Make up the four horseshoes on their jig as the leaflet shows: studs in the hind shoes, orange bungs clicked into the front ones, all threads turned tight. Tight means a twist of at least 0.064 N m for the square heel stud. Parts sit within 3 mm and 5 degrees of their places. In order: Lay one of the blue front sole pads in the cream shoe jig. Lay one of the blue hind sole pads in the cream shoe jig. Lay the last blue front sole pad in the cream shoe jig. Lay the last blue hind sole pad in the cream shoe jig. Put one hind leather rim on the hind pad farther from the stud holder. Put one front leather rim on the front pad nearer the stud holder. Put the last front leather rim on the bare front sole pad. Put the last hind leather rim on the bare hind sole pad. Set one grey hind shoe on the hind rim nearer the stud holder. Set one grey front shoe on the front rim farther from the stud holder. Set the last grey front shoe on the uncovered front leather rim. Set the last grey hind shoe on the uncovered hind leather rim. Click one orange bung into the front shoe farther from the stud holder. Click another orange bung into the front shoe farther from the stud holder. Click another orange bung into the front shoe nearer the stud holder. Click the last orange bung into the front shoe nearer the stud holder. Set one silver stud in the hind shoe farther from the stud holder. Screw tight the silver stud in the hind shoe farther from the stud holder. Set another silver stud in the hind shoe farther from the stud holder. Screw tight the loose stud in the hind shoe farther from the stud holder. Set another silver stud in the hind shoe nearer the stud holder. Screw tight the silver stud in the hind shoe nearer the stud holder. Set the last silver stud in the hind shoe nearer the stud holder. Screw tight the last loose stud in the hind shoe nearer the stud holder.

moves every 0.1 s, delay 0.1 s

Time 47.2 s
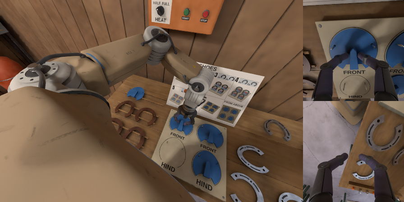C550 R608622221500600500511500599027t500478646i500521646e622529175 L545636326499600500592500460023t500520645i500480646e503538344 E549551

L482477510500501501500
L469486519
L458495527
L453499530500501500500
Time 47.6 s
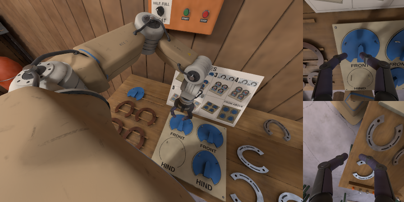C550 R608623221500600500511500599027t500478646i500521646e621529176 L537627331499600500591501459030t500523646i500477647e495531349 E549551

L451499531
L452499532
L454499534500501500500
L458499536e455496507
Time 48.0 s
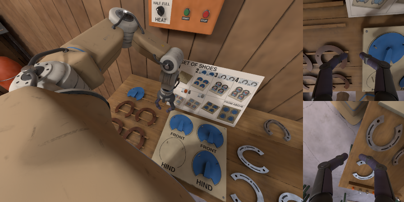C550 R609623221500600500511500599027t500478646i500521646e622529175 L514627346499600500591500458030t500523646i500477647e467530359 E549551

L460499538
L461499541
L462499542500501500500
L464498542
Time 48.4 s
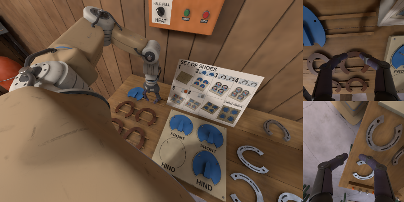C550 R609623221500600500511500599027t500478646i500521646e622530175 L497628364500600499591500457030t500523646i500477647e450530359 E549551

L463498542501501500500e475507497
L464499541e482507497
L466499539e491503498
L472500534501501500500
